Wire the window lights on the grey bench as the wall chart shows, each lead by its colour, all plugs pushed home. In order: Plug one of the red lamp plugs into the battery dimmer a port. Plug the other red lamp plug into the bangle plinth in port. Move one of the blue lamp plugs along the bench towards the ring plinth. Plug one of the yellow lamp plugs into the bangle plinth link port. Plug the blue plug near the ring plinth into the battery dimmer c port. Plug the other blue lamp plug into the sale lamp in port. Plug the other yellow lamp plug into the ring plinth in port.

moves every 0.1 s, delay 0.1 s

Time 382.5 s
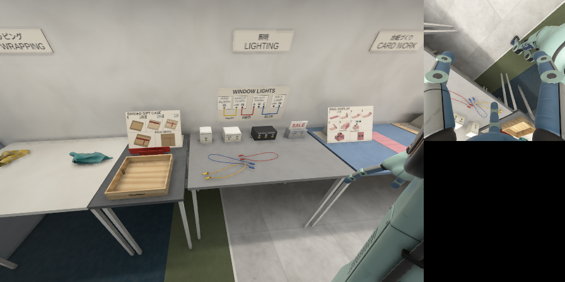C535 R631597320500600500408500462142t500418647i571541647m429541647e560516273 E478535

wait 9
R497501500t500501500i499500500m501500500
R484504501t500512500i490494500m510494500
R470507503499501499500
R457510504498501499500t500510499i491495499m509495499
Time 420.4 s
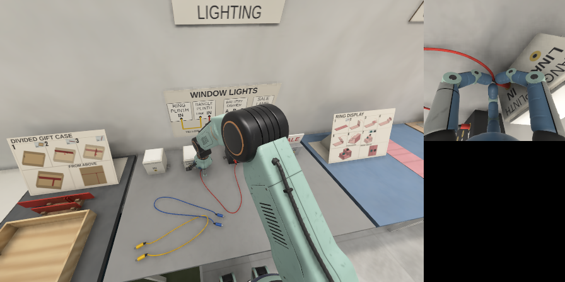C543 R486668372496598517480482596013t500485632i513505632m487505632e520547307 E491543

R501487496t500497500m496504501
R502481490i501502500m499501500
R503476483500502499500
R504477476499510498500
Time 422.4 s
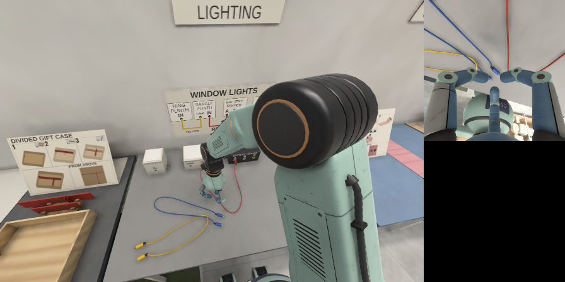C543 R503655323501598479600499500024t500480632i517510632m483510632e529527289 E491543

R507506485498515502500
R504504492499508501500
hold
hold
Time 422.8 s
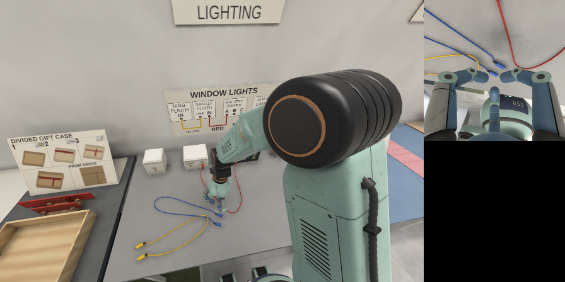C543 R505657317495597477598500480024t500480632i517510632m483510632e532525288 E491543

R497515494499502500500
R495530489499504500500
R496536490499504500500
R497536493500503500500
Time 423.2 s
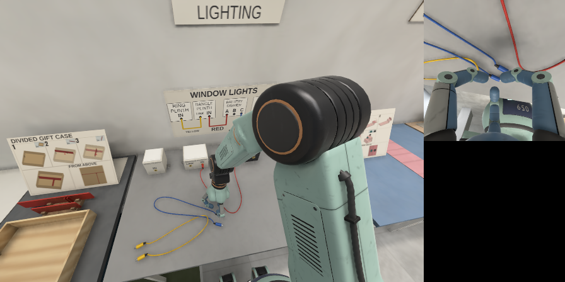C543 R504665314494597476597500476024t500480632i517510632m483510632e530528291 E491543

R499528496
R500520498
R500510500
hold
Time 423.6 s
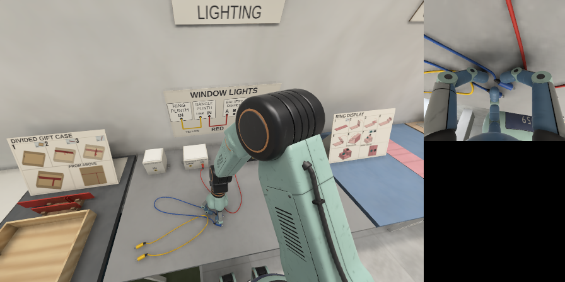C543 R503676313494597476597500475023t500480632i516509631m483510632e526535299 E491543

Ri502501502
hold
Rt500505500i498499502m504497500
R500500499500500500500
R500500498501500499500t500505500i498498502m504497500
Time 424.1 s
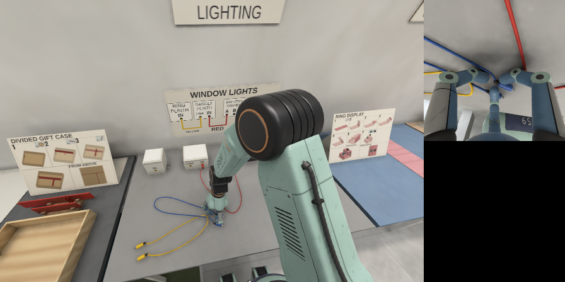C543 R503676313494597476597500475019t500483632i514509631m484509633e525536299 E491543

R500500498506500498500t500504500i497498501m504498500
R500501499512499497500t500504500i497498501m504498500
R500502499514499496500t500504500i499499500m504498500
R500502500514499496500t500501499i498499499m503499499
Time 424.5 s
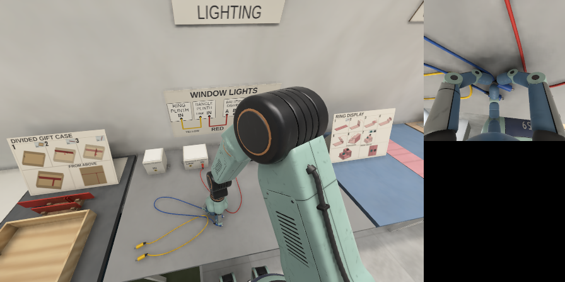C543 R504677313498599489597499475010t500488633i512506633m488506633e524534296 E491543

R499502500509499498500t500503498i494497497m505498497
Rm504498497
R500496500
R500491500
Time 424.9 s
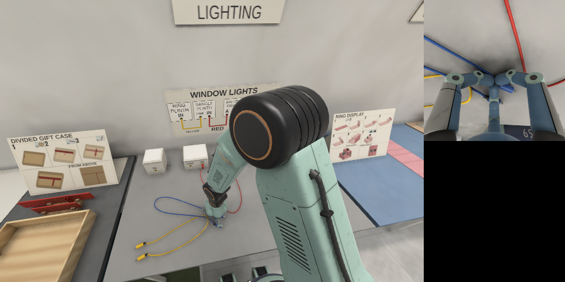C543 R503677313500600499597500476004t500491631i510505632m491504631e522532293 E491543

R500481500i496499498
R500475500t500501500
R500483500
R500494500
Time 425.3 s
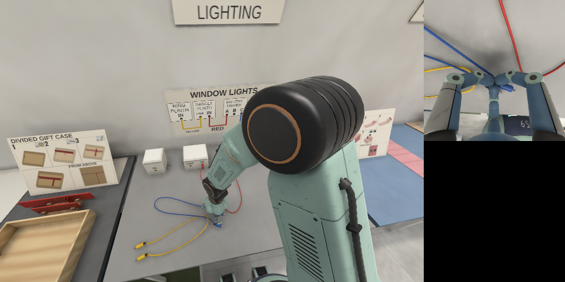C543 R503669313500600499597500476004t500491631i510504632m491504631e526527288 E491543

Rt500502499
Ri495499498
Rm504498498
hold
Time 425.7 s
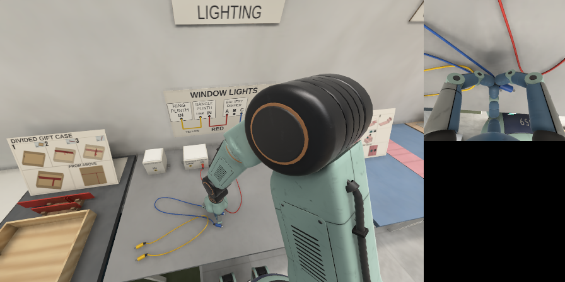C543 R503668313500600499597500476003t500492631i509504632m491504631e526526287 E491543

Ri495498497
Rm505499498
R499499501500499500500
R495493502500491500500
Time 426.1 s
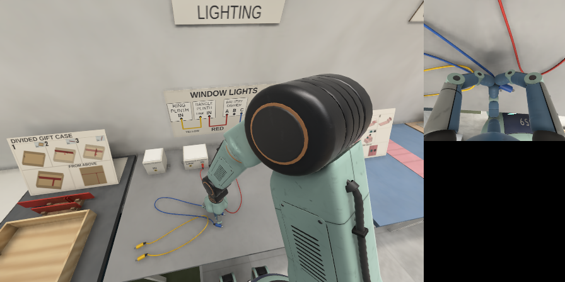C543 R503668313500600499597500476003t500492631i509504632m491504631e526526287 E491543

R490487504500481500500
R483486506500474500500
R477489508500471500500
R472491510500468500500
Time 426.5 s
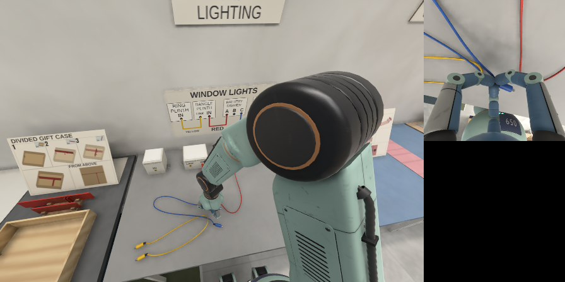C543 R498663315500600499600500507003t500492631i509504632m491504631e526525284 E491543

R471494511500467500500
R472496510500468500500
R472497510500468501500
R471498510500467501500
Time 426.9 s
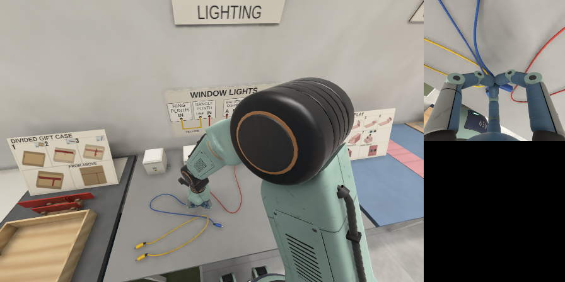C543 R485661320501600500584499554003t500492631i509504632m491504631e522527284 E491543

R471498510500468500500
R472499511500468500500
R472500511500468501500
R472501510500468501500
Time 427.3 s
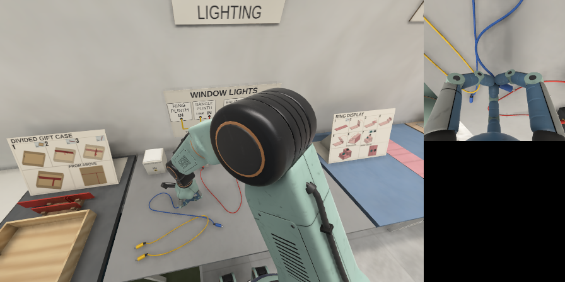C543 R472660324501600500548500588003t500492631i509504632m491504631e515531287 E491543

R472501510500469500500
R471501511500468500500
R472502510500468501500
R472504510500468501500
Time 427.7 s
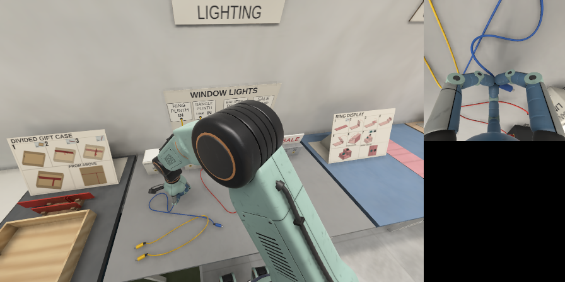C543 R460661329501600500502500600003t500492631i509504632m491504631e509536289 E491543

R472504511500467501500
R472505510500468500500
R472506510500468500500
R473507510500468501500
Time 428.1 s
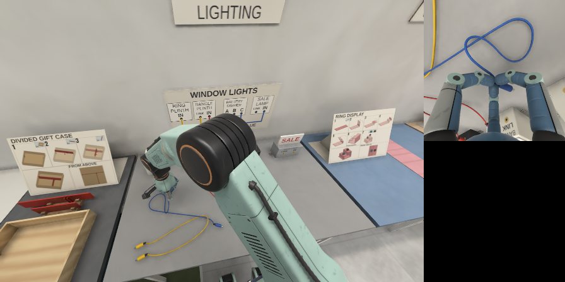C543 R447663333501600500453500588003t500492631i509504632m491504631e501544292 E491543

R473507510500468501500
R473509510501468501500
R473512509501469500500
R474516509500474500500
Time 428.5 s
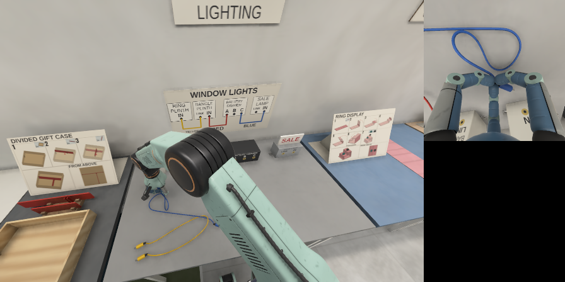C543 R435666337500600500417500556003t500492631i509504632m491504631e494553294 E491543

R475520509500481500500
R482521507500490501500
R491519504
R497511501
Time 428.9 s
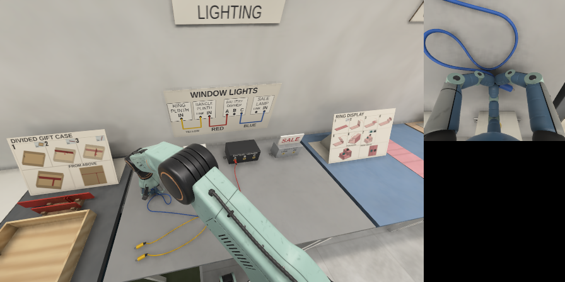C543 R426675340500600499406500535003t500492631i509504632m491504631e487567297 E491543

R499504500
R500500500501500500500
hold
hold
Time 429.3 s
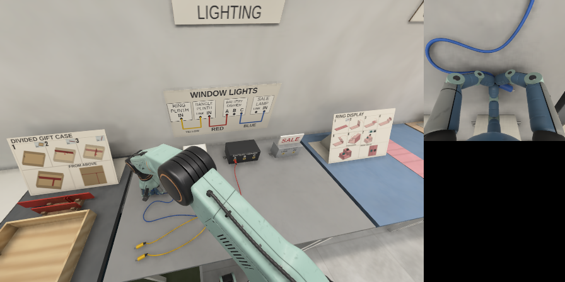C543 R426677341500600500406500535003t500492631i509504632m491504631e486569297 E491543

hold
Rt500499500i498500498m502500499
R499500499t500493501i503503500m496504501
Rt500489501i507505500m492506501
R500500500i507505501m492506501
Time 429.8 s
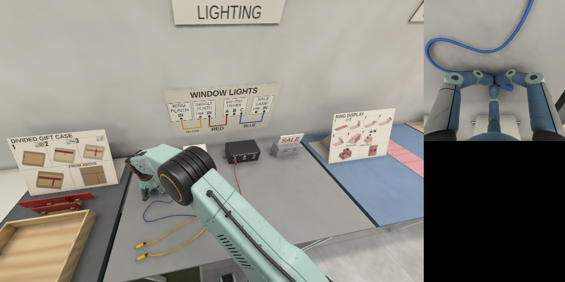C543 R425677340500600500406500535009t500487632i511506632m490505632e486569297 E491543

hold
hold
Ri501501500
hold
